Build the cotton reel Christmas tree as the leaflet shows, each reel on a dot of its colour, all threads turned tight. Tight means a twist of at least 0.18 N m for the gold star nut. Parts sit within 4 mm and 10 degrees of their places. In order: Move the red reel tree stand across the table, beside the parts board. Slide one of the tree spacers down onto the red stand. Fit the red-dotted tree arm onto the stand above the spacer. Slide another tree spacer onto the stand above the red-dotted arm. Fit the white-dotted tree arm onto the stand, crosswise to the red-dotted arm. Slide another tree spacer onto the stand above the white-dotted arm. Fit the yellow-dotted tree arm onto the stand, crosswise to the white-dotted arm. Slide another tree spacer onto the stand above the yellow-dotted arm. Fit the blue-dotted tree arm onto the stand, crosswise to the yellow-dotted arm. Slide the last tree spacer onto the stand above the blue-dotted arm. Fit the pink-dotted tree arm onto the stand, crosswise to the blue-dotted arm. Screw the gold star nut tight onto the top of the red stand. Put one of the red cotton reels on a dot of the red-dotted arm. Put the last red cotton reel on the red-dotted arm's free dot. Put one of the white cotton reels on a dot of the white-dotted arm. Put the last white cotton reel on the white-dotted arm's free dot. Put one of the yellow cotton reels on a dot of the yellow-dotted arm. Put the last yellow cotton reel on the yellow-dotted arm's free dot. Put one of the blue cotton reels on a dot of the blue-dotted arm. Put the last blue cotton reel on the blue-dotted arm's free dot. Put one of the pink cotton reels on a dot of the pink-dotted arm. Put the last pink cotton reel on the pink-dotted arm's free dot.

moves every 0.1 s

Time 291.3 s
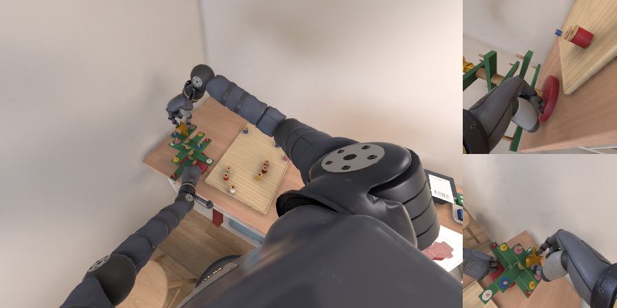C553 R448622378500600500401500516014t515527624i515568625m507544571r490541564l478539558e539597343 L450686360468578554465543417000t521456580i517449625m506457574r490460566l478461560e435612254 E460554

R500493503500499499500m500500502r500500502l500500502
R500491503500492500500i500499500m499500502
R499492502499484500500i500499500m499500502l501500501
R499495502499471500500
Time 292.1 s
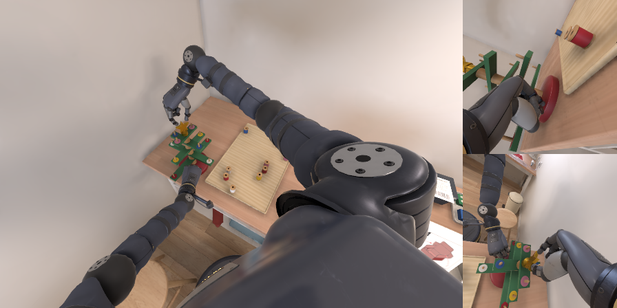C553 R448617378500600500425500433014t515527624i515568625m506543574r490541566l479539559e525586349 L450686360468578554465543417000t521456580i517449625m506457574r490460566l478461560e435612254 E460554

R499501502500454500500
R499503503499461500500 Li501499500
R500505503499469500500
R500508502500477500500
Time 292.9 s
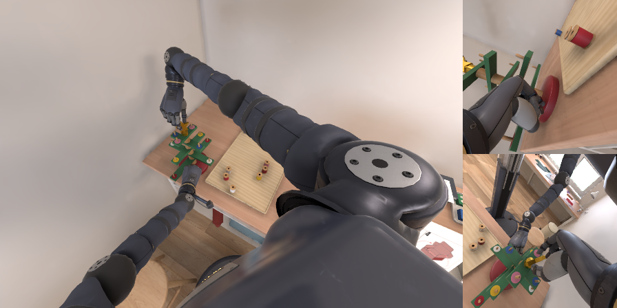C553 R448622378501600500482500402014t515526624i515568625m506543574r490541566l479539559e499569346 L450686360468578554465543417000t521456580i517449625m506457574r490460566l478461560e435612254 E460554

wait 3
R499502502
hold
hold
R499501502500507500500
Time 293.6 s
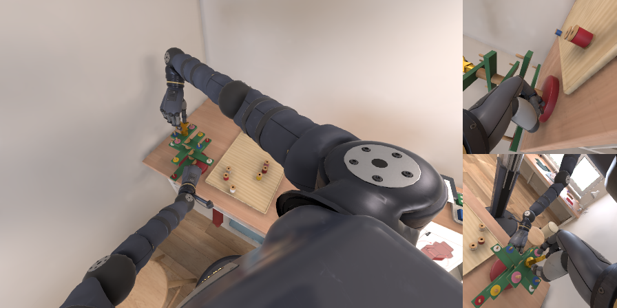C553 R448622378501600500482500402014t515526624i515568625m506543574r490541566l479539559e499570346 L450686360468578554465543417000t521456580i517449625m506457574r490460566l478461560e435612254 E460554

R499501503500513501500t500504499i500495499m500500499
R500502503500516501500t501510498i501489498m500500497r500500497l500500498
R500501502500517500500t502516496i503484496
R500501501499517500500t503513497i502489497m500500497l501500497
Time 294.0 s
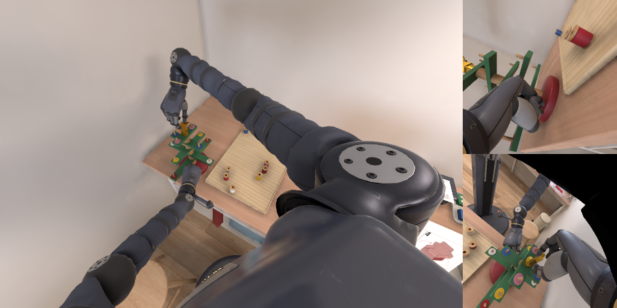C553 R448622378500600501460501408009t513529624i516563625m506543572r490541564l479539558e509577348 L450686360468578554465543417000t521456580i517449625m506457574r490460566l478461560e435612254 E460554

R500501501499517500500i501491497m500500497r500500497
R499501501500515500500t504508499i499495499m500500497l501500498
R499501501500514501500t505506499i499498499m500500497r500500497l500500498 Li500499500
R499501501499512501500t505505500i499499500m500500497r500500497l500500498
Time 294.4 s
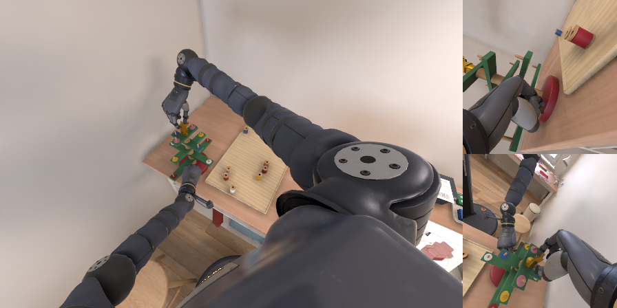C553 R448622377500600500440500420009t509528624i516561625m506543568r491540561l479539555e517583348 L450686360468578554465543417000t521456580i517449625m506457574r490460566l478461560e435612254 E460554

R499501502499510500500t506504500i499500500m500501498r499501498l500501498
Rt507503500i499501500m500501500r499501500l500501500
R499502502500502500500t508503500m500500502r500501502
Rt508502500i499502500m500500503l500500502
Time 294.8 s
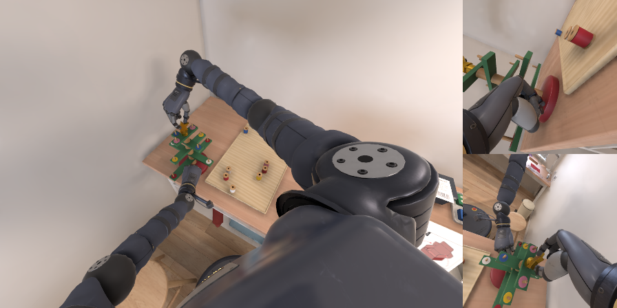C553 R448622377500600500433500426010t507527624i516562625m506544567r490541560l479541554e519585348 L450686360468578554465543417000t521456580i517449625m506457574r490460566l478461560e435612254 E460554

Rm500500503r500500503l500499502
Rm500500503l500499502
Rr500499502
Ri499502501m500500502l501500501
Rr500500501l501500501
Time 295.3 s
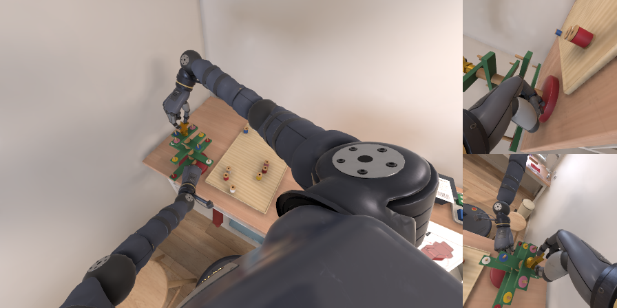C553 R448622377500600500433500426011t507527624i516562625m506544571r490540563l479540557e519585348 L450686360468578554465543417000t521456580i517449625m506457574r490460566l478461560e435612254 E460554

R498501502500503500500r500500501
R498501502500506500500t508502501m500500501l500500501
R498502502500508501500
R498502502499509501500r500500501
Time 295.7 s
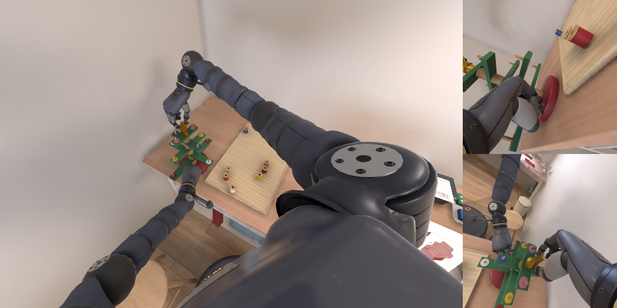C553 R448622377500600500427500431011t506527624i517562625m506544572r490541564l479539558e521586348 L450686360468578554465543417000t521456580i517449625m506457574r490460566l478461560e435612254 E460554

R498502502499507500500
Ri498503500
Rt510502500
hold
Li501500500
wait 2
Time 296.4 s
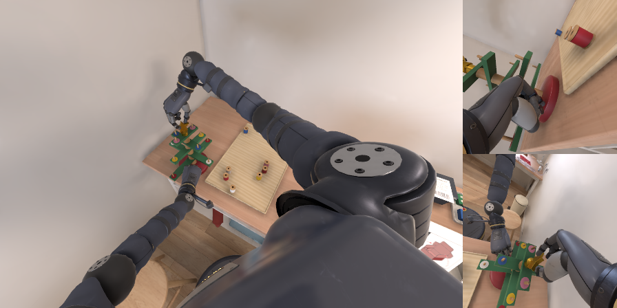C553 R448622377500600500425500434011t505526623i517561625m506544572r490541565l479539558e522587347 L450686360468578554465543417000t521456580i517449625m506457574r490460566l478461560e435612254 E460554

R498501503500505500500
R498501503500508500500
R498501503500509501500e510503500
R497501503500509501500
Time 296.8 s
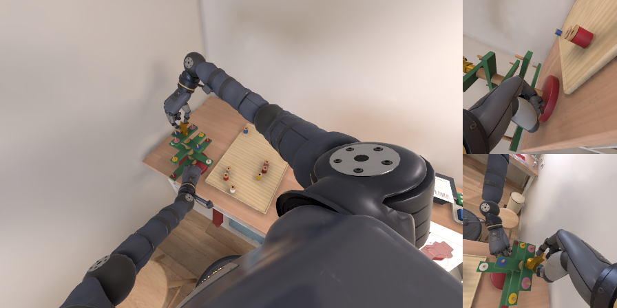C553 R448622377500600500420500440011t503526623i517561625m506544572r490541565l479539558e525588347 L450687360468578554465543417000t521456580i517449625m506457574r490460566l478461560e435611254 E460554

hold
R497501504500503500500
hold
Li500501500
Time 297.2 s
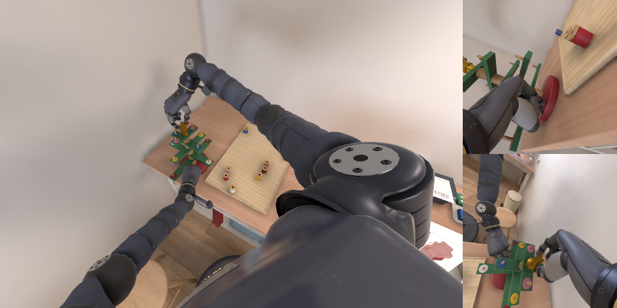C553 R448622377500600500418500443011t502526623i517561625m506544572r490541565l479539558e525589347 L450687360468578554465543417000t521456580i517449625m506457574r490460566l478461560e435611254 E460554

hold
Li500501499
R498501504500501501500i499504501 Li501503498
R498501505500494501500i498505501m500500501l500500501 Li501502499
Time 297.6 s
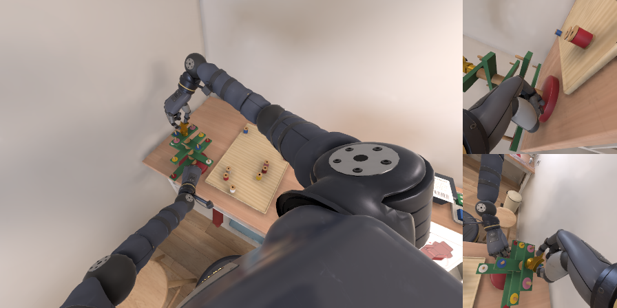C553 R448622377500600500418500443011t502526623i518561625m506544572r490541565l479539558e525589348 L450687360468578554465543417000t521456580i516447626m506457574r490460566l478461560e435612254 E460554

R497502506500485501500t512501502i498506501r500500501 Li501506498
R497502506500475500500t511500501m500500502
R497502506500470500500t510499501i497506500 Li501507498
R497502505500474500500t510499501i498506501 Li501508498
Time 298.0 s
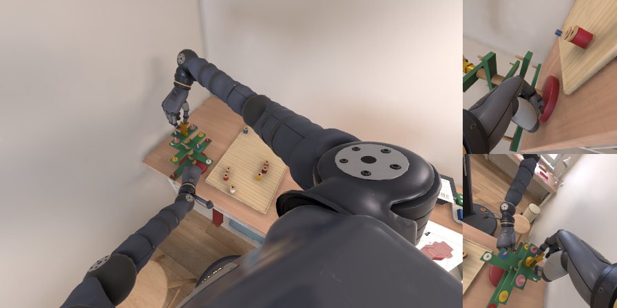C553 R448622378499600500447500415013t512527624i516565625m506544574r490541566l479539559e515581349 L450686360468577554465544417000t521456580i516448626m506457574r490460566l478461560e435612254 E460554

R498501504500481500500i497506501
R499497503500488500500t506500500 Li501508497
R500493503t503500500i498502500
R500491503500505500500t501501500 Li502508497
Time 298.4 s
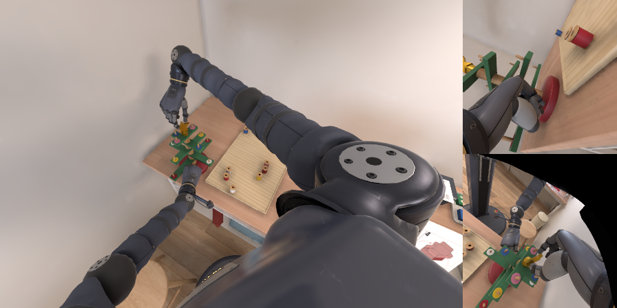C553 R447619378499600500458500409016t519526625i514570626m506544575r490541566l479539559e508576348 L450686360468578554465544417000t521456580i517449625m506457574r490460566l478461560e435611254 E460554

R500492503500515500500t497500500i500498500 Li502509497
R500496502500529499500
R500499503499542500500t497500500i501498500 Li502510497
R500500503499548501500
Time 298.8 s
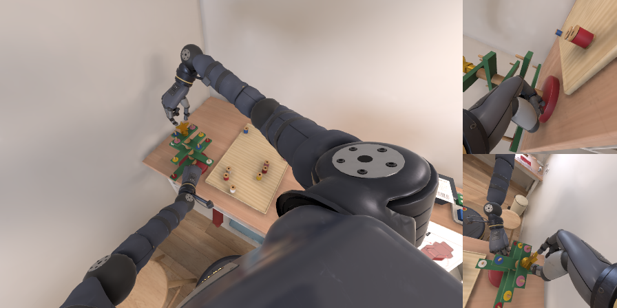C553 R448617379500600501420500440015t516526625i515568626m506544574r490541566l479539559e521584349 L450686360468578554465544417000t521456580i517450625m506457574r490460566l478461560e435611254 E460554

R500501502499549500500i500499499e544524493 Li502510496
R499501501499548500500
R498501501499545501500 Li501509497
R498502501500538501500
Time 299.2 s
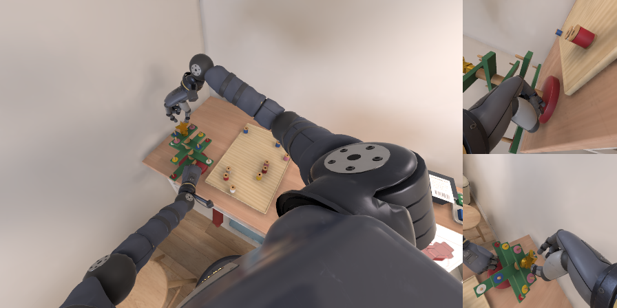C553 R447617379499600500400499506014t515526625i515567625m506544574r490541566l479539559e537593345 L450686360468578554465544417000t521456580i517451625m506457574r490460566l478461560e435611254 E460554

R499504501500530500500
R499507501499519500500
R499510501499510500500
R499511501 L498510497
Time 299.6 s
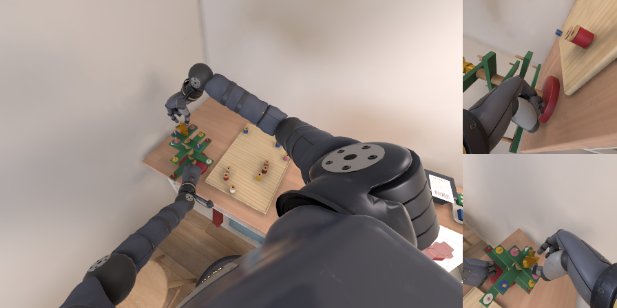C553 R447620378499600500405499531014t515526625i515567625m506544574r490541566l479539559e540596343 L450686360468578554465544417000t521456580i517451625m506457574r490460566l478461560e435611254 E460554

R499511501500501500500
R499507502
R499503502500499500500
R499501502500491500500 Li502510496
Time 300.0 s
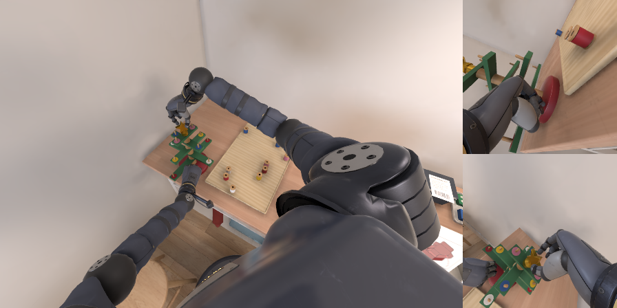C553 R447622378499600501404499529014t515526625i515567625m506544574r490541566l479539559e540597342 L450686360468577554465544417000t521456580i517450625m506457574r490460566l478461560e435611254 E460554

R499501503500483500500
R499501503500481500500 Li502511496
R499501502499482500500 Li502511496
R499501502499485500500
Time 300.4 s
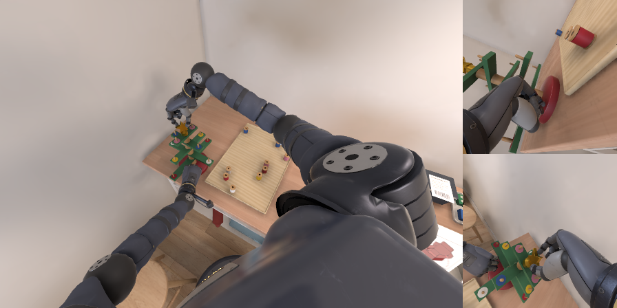C553 R447622378499600500400499502015t517526625i515567625m506544574r490541566l479539559e538595344 L450686360468577555465544417000t521456580i517451625m506457574r490460566l478461560e435611254 E460554

R499501503500489500500
R499502503500494500500t497501499 Li502510496
hold
Rt495502499 Li502511495
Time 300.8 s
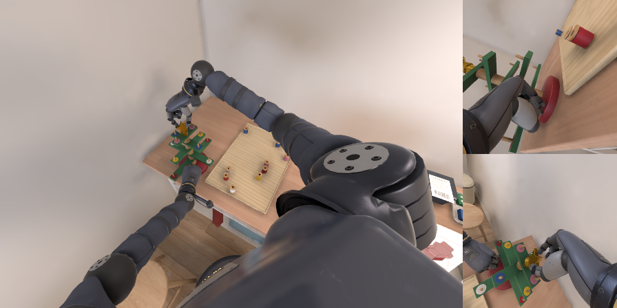C553 R447622378499600500400499494015t518525624i515567625m506544574r490541566l479539559e537594345 L450686360468577555465544417000t521456580i517451625m506457574r490460566l478461560e435611254 E460554

hold
Li502510496
Rt498505499i501495499m500500499r500500499 Li502509496
R499501503t498510498i501491498m500500497r500500497l500500497
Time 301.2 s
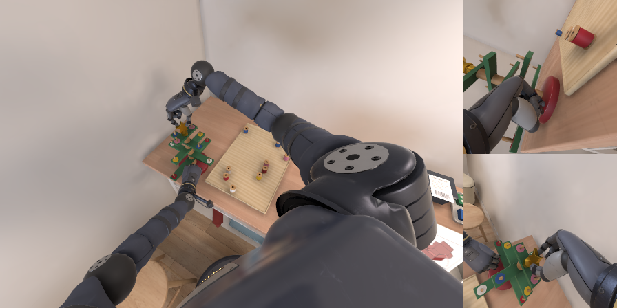C553 R447622378499600500400499494014t517526624i515566625m506544574r490541565l479539559e537594345 L450686360468577555465544417000t521456580i517450625m506457574r490460566l478461560e435611254 E460554

Rl501500497
Ri501494499m500500497r500500497 Li501508497
Rt498506499i501497500m500500497r500500497l501501498
Rt498504499i501499500m500500497l500500498 Li501509497
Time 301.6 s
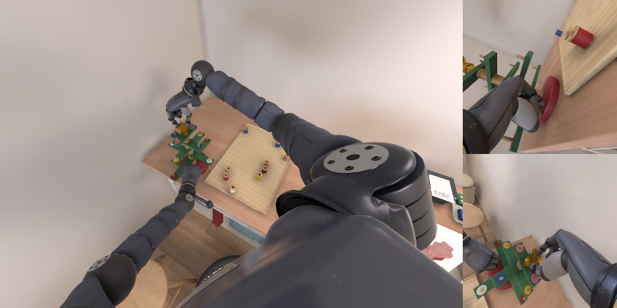C553 R447622379499600500400499495011t517527624i515564625m507544570r490541561l479540555e537594345 L450686360468577555465544417000t521456580i517449625m506457574r490460566l478461560e435611254 E460554

Rt498502500i500499500m500500497r500501498l500500498 L498509498i502510496
Ri500500499
Rt498501500i500501500m499500500r499501501l500500501 Li502512495
R499501502500504499500m500500502r499500502l500500502 Li503514494
